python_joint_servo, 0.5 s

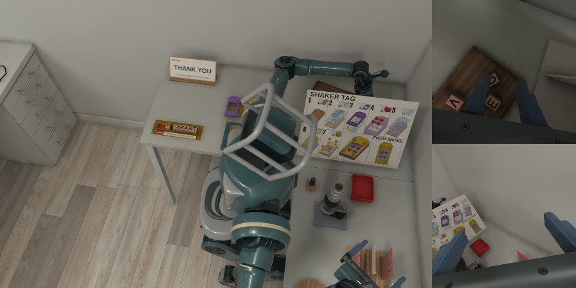R joints -47 75 89 128 -53 52 -14, 363 -294 419, 71 68 -20, 69 -72 0, 110. L joints 39 76 -33 90 -104 70 9, 505 508 98, 44 0 -90, 1 -100 1, 38. Torso joints 297. Base. Camera 19 -589 1434, -11 52 -85, 99 11 -6
right.servo_j([-0.817, 1.308, 1.552, 2.233, -0.928, 0.901, -0.248])
right.gripper.move(0.110)
left.servo_j([0.675, 1.334, -0.582, 1.572, -1.816, 1.229, 0.149])
left.gripper.move(0.038)
torso.move(0.297)
base.move(0.000, 0.000, 0.000)

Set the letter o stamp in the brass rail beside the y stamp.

left.servo_j([0.783, 1.147, -0.652, 1.442, -2.094, 1.475, 0.744])
